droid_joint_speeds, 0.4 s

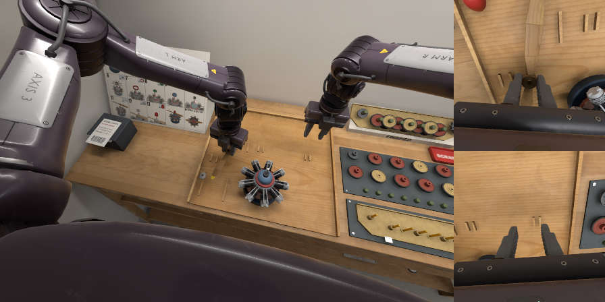R joints 105 23 -127 76 -63 20 -37, 577 -178 121, 0 0 -100, 1 -100 0, 37. L joints 101 19 -125 93 -58 8 -31, 484 93 66, 0 0 -100, -25 -97 0, 23. Torso joints 773. Base. Head 13 58. Camera 125 15 650, 52 12 -85, 23 -97 0

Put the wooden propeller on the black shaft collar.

[0.00, 0.00, 0.00, 0.00, 0.00, 0.00, 0.00, 0.67, 0.19, -0.11, 0.07, 0.20, -0.06, 0.10, -0.38, 0.92, 0.000, 0.000, 0.000, 0.000, 0.00, 0.00]
